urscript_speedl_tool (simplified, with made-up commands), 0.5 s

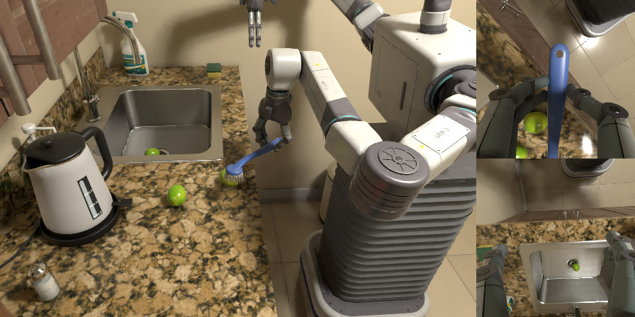R 52 368 1194, 0 100 0, 6 0 -100, 126, tips 0 -75 146, 12 74 147, -12 74 147. L 94 544 788, -5 100 3, 78 6 -62, 19, tips 0 20 145, 12 -15 146, -12 -16 146. Camera 628, 0 60 80, 100 -1 0

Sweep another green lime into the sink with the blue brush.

right: speedl(in_tool([-0.001, -0.001, 0.000, 0.00, 0.00, 0.00]), a=5)
right: rq_move(0)
right: set_thumb([0.000, 0.000, 0.000])
right: set_index([0.000, 0.000, 0.000])
right: set_middle([0.000, 0.000, 0.000])
left: speedl(in_tool([0.000, 0.003, 0.000, 0.00, 0.00, 0.00]), a=5)
left: rq_move(247)
left: set_thumb([0.000, 0.000, 0.000])
left: set_index([0.000, 0.000, 0.000])
left: set_middle([0.000, 0.000, 0.000])
